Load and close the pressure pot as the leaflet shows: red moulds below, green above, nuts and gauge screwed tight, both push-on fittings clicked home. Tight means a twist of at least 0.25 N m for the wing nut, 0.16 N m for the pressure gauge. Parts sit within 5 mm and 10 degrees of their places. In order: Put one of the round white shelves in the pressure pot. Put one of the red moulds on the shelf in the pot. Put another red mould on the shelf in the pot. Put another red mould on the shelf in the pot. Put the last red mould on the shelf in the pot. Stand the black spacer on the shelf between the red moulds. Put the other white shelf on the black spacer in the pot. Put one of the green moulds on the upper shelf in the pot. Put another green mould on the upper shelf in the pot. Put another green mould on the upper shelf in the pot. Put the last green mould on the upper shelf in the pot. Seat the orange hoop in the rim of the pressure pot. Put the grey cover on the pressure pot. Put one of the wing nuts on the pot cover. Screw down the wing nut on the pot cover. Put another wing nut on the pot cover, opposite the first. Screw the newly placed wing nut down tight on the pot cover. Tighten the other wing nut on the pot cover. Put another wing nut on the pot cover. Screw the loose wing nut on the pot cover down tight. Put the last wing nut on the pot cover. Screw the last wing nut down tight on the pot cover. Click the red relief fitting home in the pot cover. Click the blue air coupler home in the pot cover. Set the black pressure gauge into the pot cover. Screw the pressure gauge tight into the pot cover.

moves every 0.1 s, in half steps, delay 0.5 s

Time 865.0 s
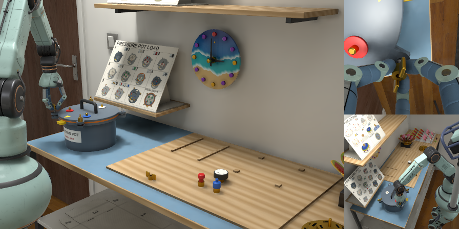C517 R373628679500600497401500484013t500483646i512504644m490508646e375511611

R500492500501462502500
R499492498501464502500
R501492497500464500500
R500492500500464500500
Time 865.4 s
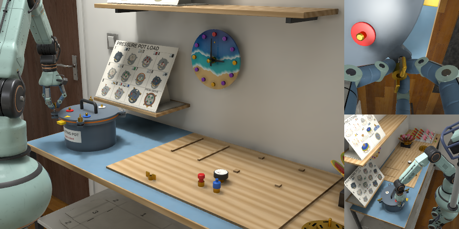C517 R373626679500600499409500458013t500483646i512504645m490509646e375510610

R500492500502462499500i486494493m513493493
R500492500502464499500
R500492500500470500500
R500494500500476500500
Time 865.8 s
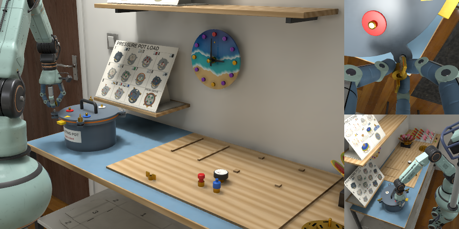C517 R373624679500600499425499434013t500483646i512504645m490509646e376509609

R500496500
R500498500500496500500
hold
hold
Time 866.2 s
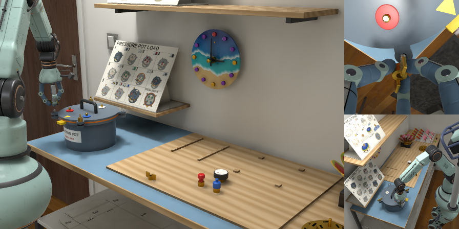C517 R373623679500600500446500416013t500483646i512504645m490509646e375508608

R502508496493500511500
R506514494486500520500
R508516498484500521500
R505514497487500517500
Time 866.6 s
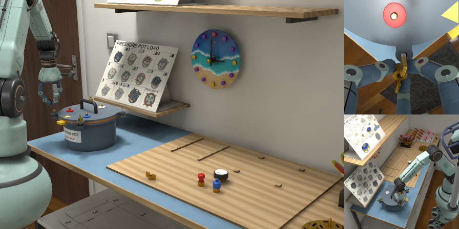C517 R373622679500600500456500410013t500483646i512504645m490509646e375508608

R503508498493502511500t500510496i485494492
R502502499
hold
hold
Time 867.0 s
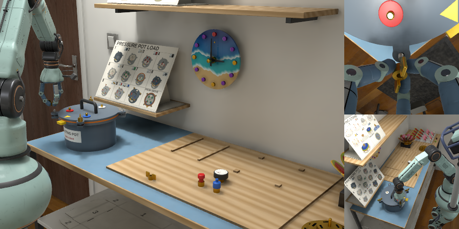C517 R373623678493600495456492410013t500483646i512504645m490509646e378510610

R500506500501498497500
R499510498502502496500
R497512499502520499500
R498510501502540499500
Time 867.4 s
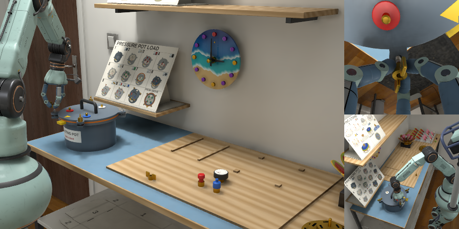C517 R374625677484598489457483412013t500483646i512504645m490509646e380513613

R500508500500548500500
R499506498500546500500t500511495i484493491m514492492
R497508499500542500500t500512494i482492489m515491491
R497508499500536500500t500514493i480491487m517490489
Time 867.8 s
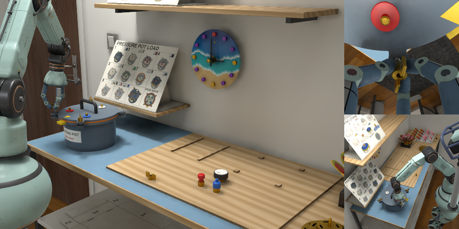C517 R374626677486598490456484412013t500483646i512504645m490509646e380513613

R500508500500522500500m518489489
R500508500i480491487
R500508500498502501500
hold
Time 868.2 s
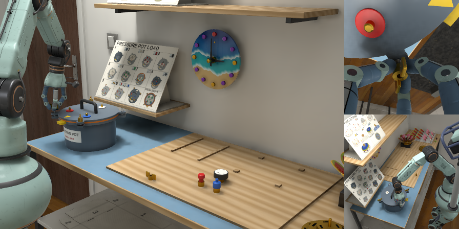C517 R373627677483599495430485430013t500483646i512504645m490510646e380512612

hold
R499504498
R499502498
R502502499499492503500
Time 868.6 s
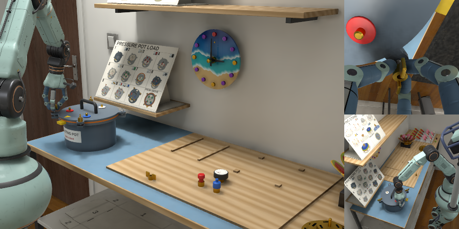C517 R373628677483599499419485443012t500484646i512504644m491510646e380511611

R506502499499486503500
R506502499499490503500
hold
R500502500t500512495i482493490m514490491
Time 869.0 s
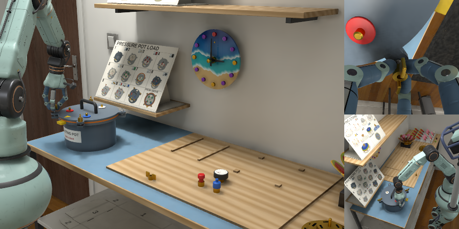C517 R373628677483598498419485443012t500484646i512504644m491510646e380511611

Rt500510495i483495491m513491492
Rt500510496i484495492m512492493
R500498500502500499500m512493493
R500498500503502498500
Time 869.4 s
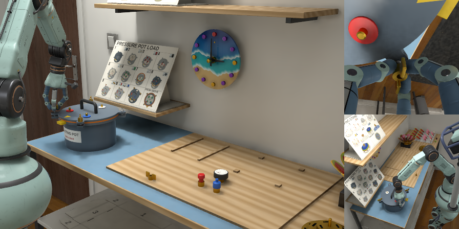C517 R374627677481598497423483439012t500484646i512504644m490510646e381511611

R499500498502506499500
R499504498500510500500
R500506500500514500500
R500504500500516500500
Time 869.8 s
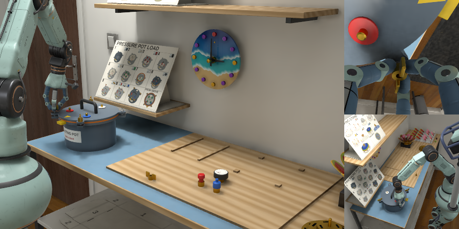C517 R374628677481598497423483438013t500483646i511504645m490509646e381512611

R500502500
hold
hold
hold
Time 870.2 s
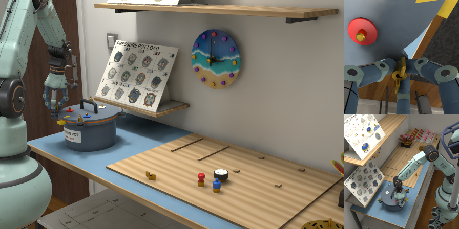C517 R374628677482598499420484441013t500483647i512504645m490509646e381511610

R497502499500518500500
R497506499500534500500
R499506498500532500500
R497506499500526500500t499512494i482493489m514492492
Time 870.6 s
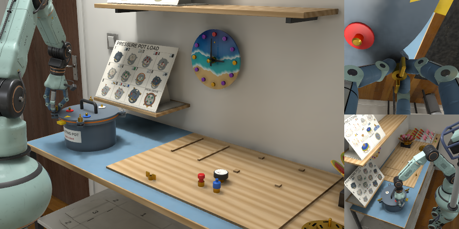C517 R374629677482598500417484447013t500483647i512504645m490509646e381511610

R497506499500540500500t499513493i480491487m515490490
R496506500498560501500t499514492i478490485m517489489
R494506501499570503500t499514493m517488489
R496504500501564502500i478491486m516488490
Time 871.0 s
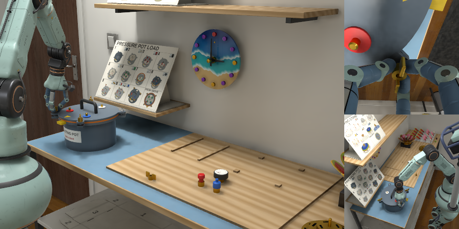C517 R374629677482598502411485458013t500483647i512504645m490509646e381510610

R496504500500542500500
hold
hold
hold
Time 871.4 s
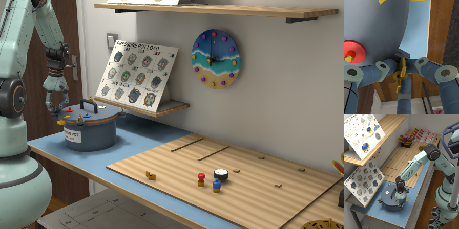C517 R374629678484598508402485488013t500484646i512504645m491510646e380509608

Rt500507497i488495494m508494496
Rt500501500i499500500m501500500
Rt500498500i502501500m498501500
R498506501t500496500i503502500m497502500
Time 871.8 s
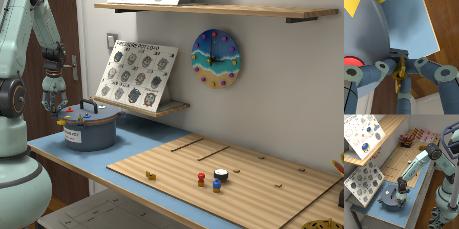C517 R373629678488598513403485518012t500483646i512504645m491510646e379508606

Rt500491500i508506500m490504500
Rt500490501i508508501m487503500
Rt500488502i506506501m490501500
Rt500489503m495500500
Rt500488503
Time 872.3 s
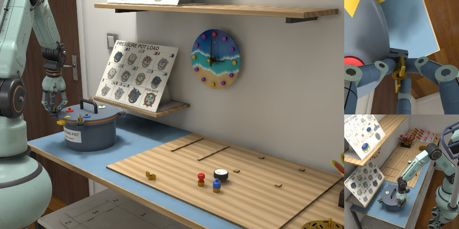C517 R373629678487598513403485518015t500482646i513504645m490511646e379508606

Rt500489503m500499500
R503504501499496498500t500489504i500501501
R503502501497486495500t500489504
R503500501495478491500t500490504
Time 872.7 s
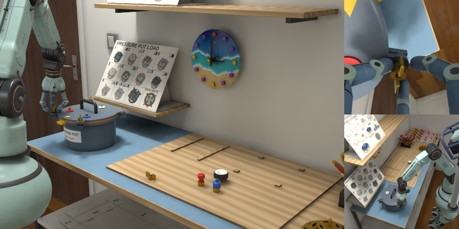C517 R373630678487598512403485518031t500478644i521511646m480514646e379508607

R504500502493472488500t500491503
R504498502492470486500
R502496503490468487500t500497501
R501496502491472489500t500506499
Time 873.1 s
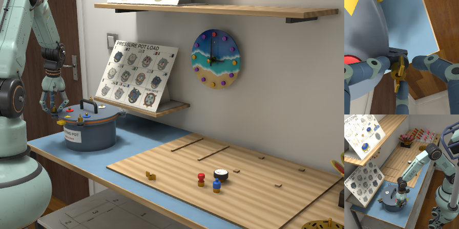C517 R373629678488599512402487516035t500474645i522512647m478513646e379508607

R503496501493478492500t500510498
R503496501495484496500t500509498
R500498500
hold
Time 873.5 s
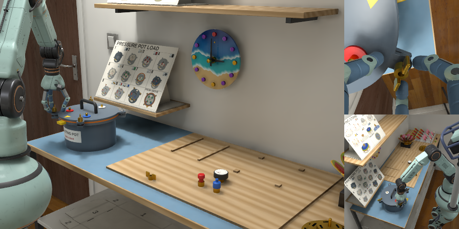C517 R374629678495600505400496497041t500464649i521512647m478513646e378509608

hold
hold
Rt500503500i498499500m493504501
Rm490506503
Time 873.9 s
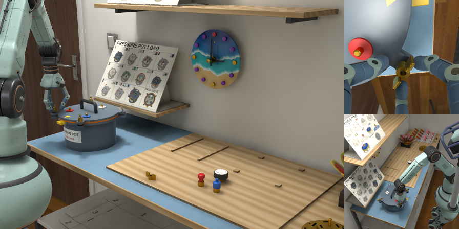C517 R374628678500600500402500482035t500474647i521513647m478513646e376510610

Rm490506503
Rm490506502
Rm489506502
Rm489506501
Rm490506501
Rm492505500
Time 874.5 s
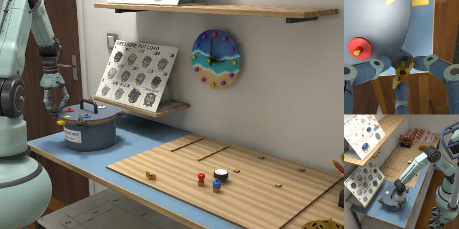C517 R374628678500600500402500482036t500476647i520512647m474516647e376510610

Rm492504499
Rm493503499
Rm494503498
Rm494504498
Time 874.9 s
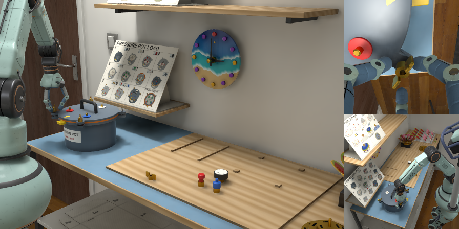C517 R374628678500600500402500482045t500477647i520512647m461523650e376510610

R502500499m499501500
R502498492m499501500
R506496478m499501500
R524496457i501499500m499500500
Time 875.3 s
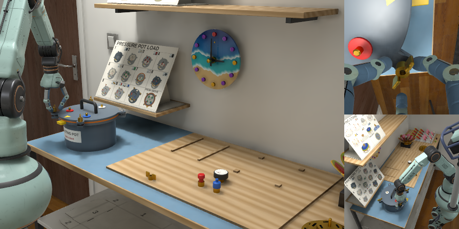C517 R374628678500600500402500482052t500477647i520512647m452528650e376510610

R543498446
R543498471m499500500
R537500504
R536502512499500498500m499500500
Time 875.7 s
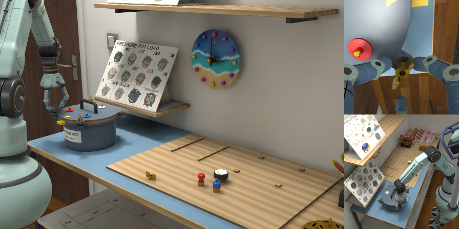C517 R375628677500600500402500482055t500477647i519512647m448530649e376510610

R539502501i499500500m498499500
R537500484
R528500473m499498500
R514500467m502498500
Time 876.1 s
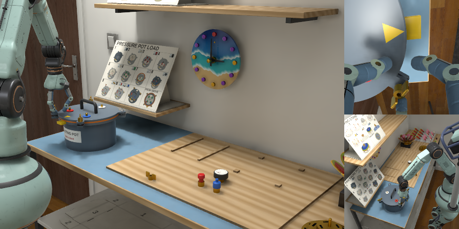C517 R382627669500600500402500482057t500477647i520511647m446532649e379506604

R499500462
R484500463
R473500472
R463500487
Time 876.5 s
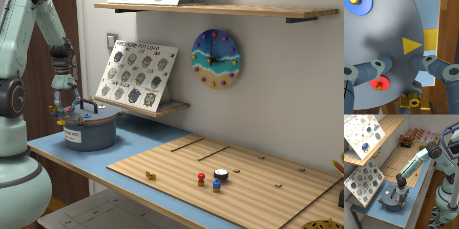C517 R389627669500600500402500481062t500477647i520511647m441538647e382506604

R460502502m501502500
R463502516
R472500527
R487500537
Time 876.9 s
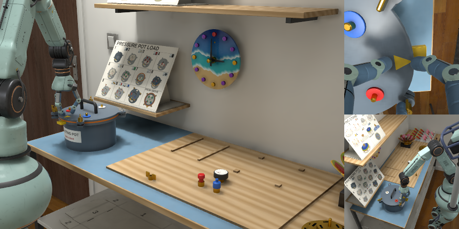C517 R390627662500600500402500482062t500477647i519511647m438535647e382503599

R500500541
R515502535m498500500
R527500528
R537500513
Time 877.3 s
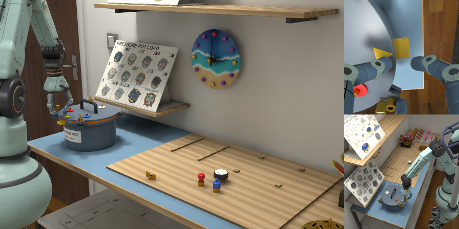C517 R382627661501600500402501482058t500477647i519511647m443533648e379503599

R539500501
R535502485
R528500473m501497501
R516500463m502497501
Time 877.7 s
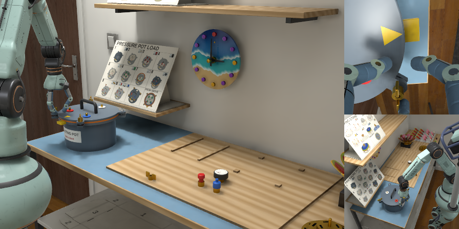C517 R381627669500600500402500481058t500477647i519511647m445537648e379506604

R501500458
R485500462
R472500470
R463502484m503501501
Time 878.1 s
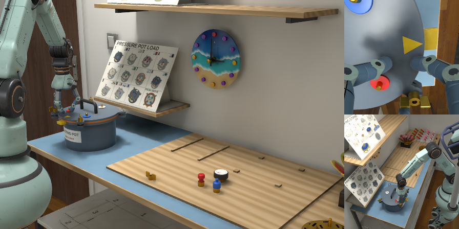C517 R389628669500600500402500481062t500477647i519511647m440540647e382507604

R460502498m501503500
R462502515
R470500528m499504499
R484500537
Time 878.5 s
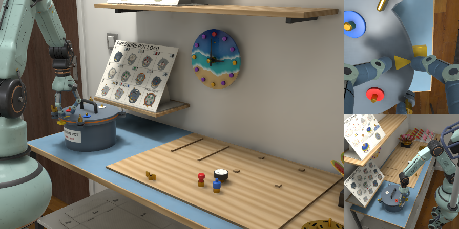C517 R390627662500600500402500482063t500477647i519511647m437536647e383503600

R499500539m498501500
R515502535
R527500528
R536500514m497499499
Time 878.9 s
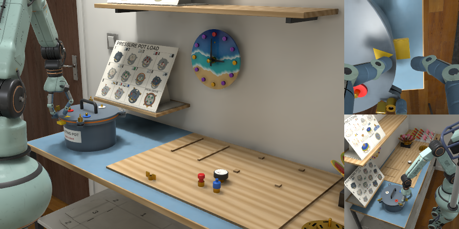C517 R382628661501600500402501482059t500477647i519511647m442533648e380503599

R539500501
R537502484m499498500
R528500473
R514500464
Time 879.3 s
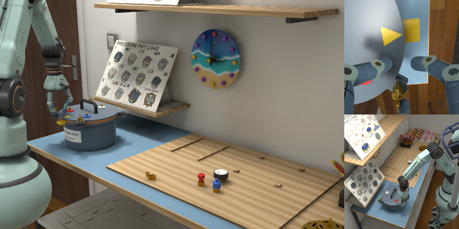C517 R381628669500600500402500481059t500477647i519511647m444537648e379506604

R501500461
R485500462
R473500469m504500501
R462502482
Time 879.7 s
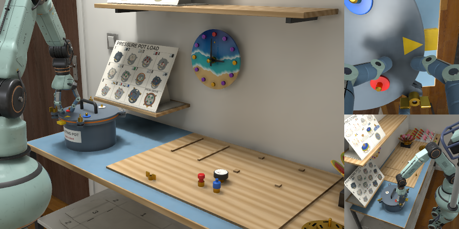C517 R389628669500600500402500481063t500477647i519511647m439541647e382507604

R458502499m502503500
R462502515
R469500527
R484500537m498502500
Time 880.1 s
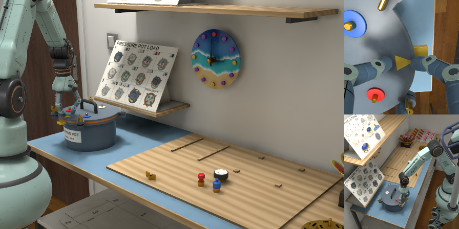C517 R390628662500600500402500482064t500477647i519511647m436536647e383504600

R498500540
R514502536
R526502526m497499499
R536500514m497499499
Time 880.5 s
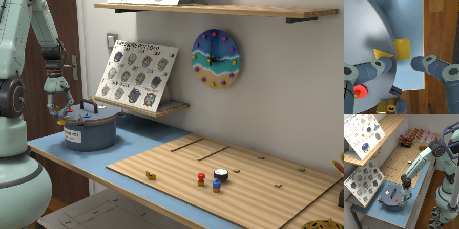C517 R382628661501600500402501482059t500477647i519511647m442534648e380503600

R538500502
R535500485m500498500
R528500473
R516500463
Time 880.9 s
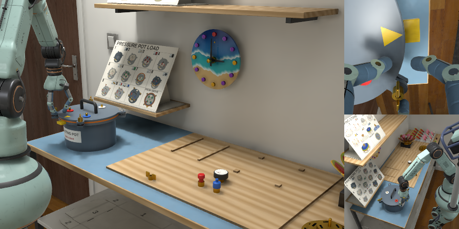C517 R381628669501600500402500481060t500477647i519511647m443537649e379506604

R502500460
R486500464
R472500470m504500501
R462502482
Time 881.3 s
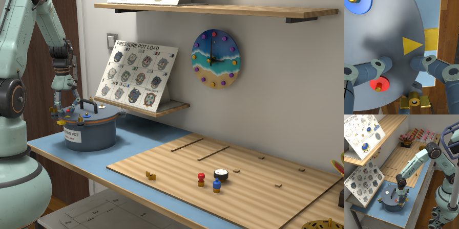C517 R389628669500600500402500481064t500477647i519511647m438540647e382507605

R459502496
R461500513
R469500527
R482502538m498502500
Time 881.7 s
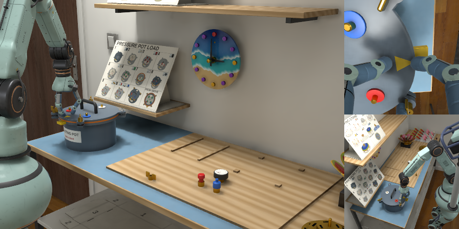C517 R390628662500600500402500482064t500477647i519511647m435536647e383504600

R493502541
R488502548
R477502557m497499499
R463502560
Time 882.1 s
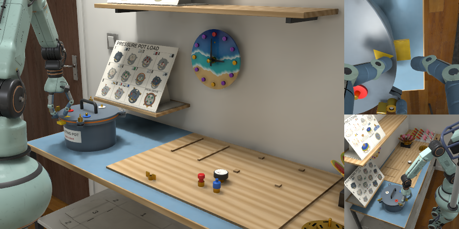C517 R383628661501600500402501482059t500477647i519511647m442534648e380503600

R456500557
R471500535
hold
hold
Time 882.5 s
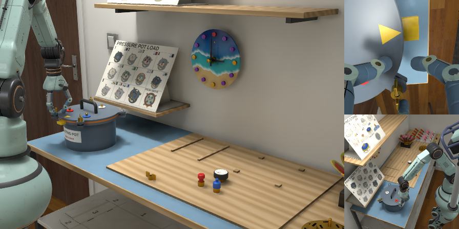C517 R379628670500600500402500482060t500477647i519511647m442537649e378507605

hold
R504500502501544502500
R508500507503588501500
R512500505503604501500
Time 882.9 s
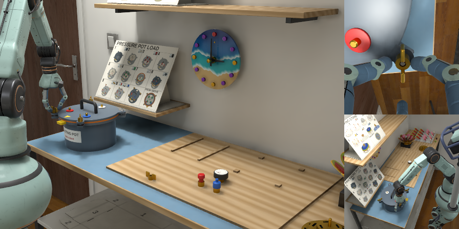C517 R372629681501600499402501482061t500477647i519511647m440536648e375512612

R514500501501604502500
R513498499500604500500
R512500498500606500500
R511500496500604500500i499500499
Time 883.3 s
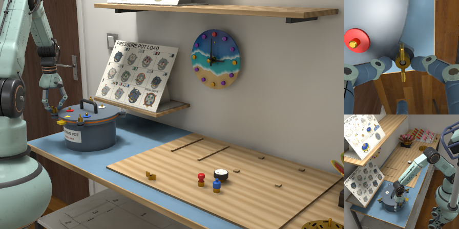C517 R372629681500600500400500494061t500477647i519511647m440536648e375512612

R512500493500604500500i496501498
R509500492500604500500i493502497
R508500491501604502500i491503496
R506500490503606501500i489504496
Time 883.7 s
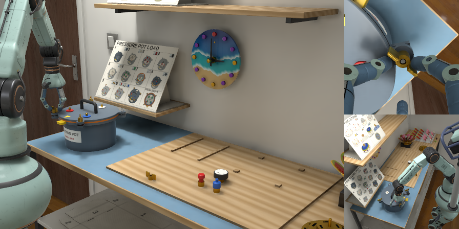C517 R375629681500600500426500567062t500477647i521511647m440536648e376512612

R504500486502606499500i489503496
R501500486500604500500i490502498
R499500487500606500500i493499500
R498500488500606500500i496497501
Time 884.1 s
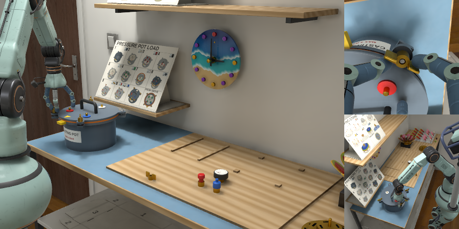C517 R377629680501600500494500600062t500477647i522511647m440536648e377512612

R495500487501606502500i497495501
R493500488501606502500i496495500
R491502492498600501500i492496498
R491504496498564501500t500499500i487498496
